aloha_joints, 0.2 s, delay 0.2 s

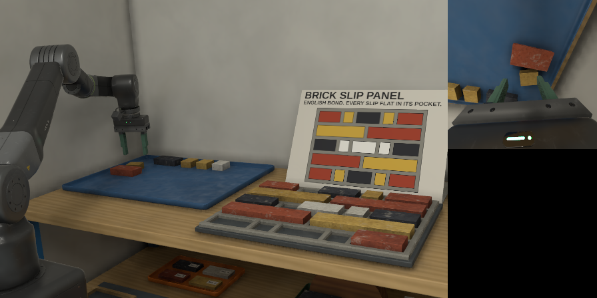R joints -23 64 34 0 78 6, 763 223 76, 8 2 -100, -28 96 0, 62. Torso joints 429. Base. Camera -540 -918 440, 83 51 -22, 51 -86 -6
[-0.398, 1.111, 0.586, -0.007, 1.362, 0.111, 0.56, 0.429, 0.000, 0.000, 0.000]

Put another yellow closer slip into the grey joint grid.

[-0.420, 1.177, 0.488, -0.006, 1.388, 0.130, 0.56, 0.429, 0.000, 0.000, 0.000]
